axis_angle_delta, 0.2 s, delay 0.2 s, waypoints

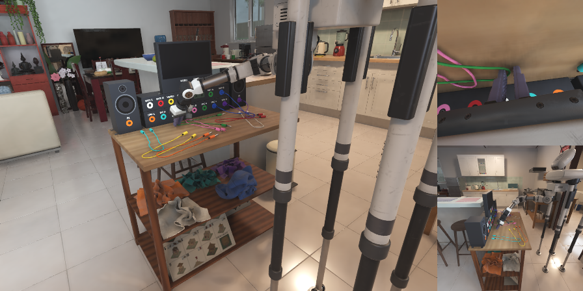R 860 152 815, 53 9 -84, -17 99 0, 14. Base. Camera -313 671 1209, 77 -51 -39, -57 -82 -5

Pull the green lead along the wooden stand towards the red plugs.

position: -0.1 -0.1 -0.1; rotation: -0.39 -0.36 0.85 0.7; gripper: 1.0
base: 0.0 0.0 0.0
